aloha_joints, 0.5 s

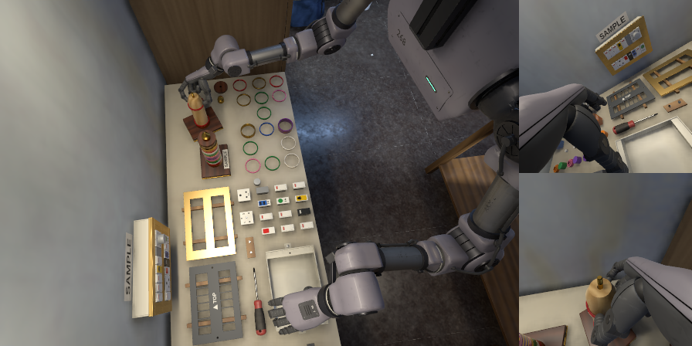R joints 3 18 86 23 -44 47, 539 -359 156, 29 50 -81, 80 -59 -9, 32, tips 15 14 113, 24 78 113, 5 45 64, -12 43 56, -28 40 52. L joints -9 25 121 18 -73 13, 433 359 258, 0 0 -100, -100 0 0, 96, tips 15 12 123, 26 -105 124, 5 -106 125, -16 -106 122, -40 -102 103. Torso joints 720. Base. Camera 505 304 1062, -11 -34 -93, -95 30 0
[-0.156, 0.439, 2.110, 0.314, -1.272, 0.231, 1.00, 0.015, 0.012, 0.123, 0.026, -0.105, 0.124, 0.005, -0.106, 0.125, -0.016, -0.106, 0.122, -0.040, -0.102, 0.103, 0.045, 0.306, 1.503, 0.393, -0.762, 0.816, 0.33, 0.015, 0.014, 0.113, 0.024, 0.078, 0.113, 0.005, 0.045, 0.064, -0.012, 0.043, 0.056, -0.028, 0.040, 0.052, 0.720, 0.000, 0.000, 0.000]

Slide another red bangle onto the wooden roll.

[-0.156, 0.440, 2.110, 0.315, -1.272, 0.231, 1.00, 0.015, 0.012, 0.123, 0.026, -0.105, 0.124, 0.005, -0.106, 0.125, -0.016, -0.106, 0.122, -0.040, -0.102, 0.103, 0.149, 0.239, 1.103, 0.505, -0.494, 0.585, 0.17, 0.017, 0.030, 0.109, 0.023, 0.063, 0.109, 0.005, 0.045, 0.064, -0.012, 0.043, 0.057, -0.028, 0.040, 0.052, 0.720, 0.000, 0.000, 0.000]
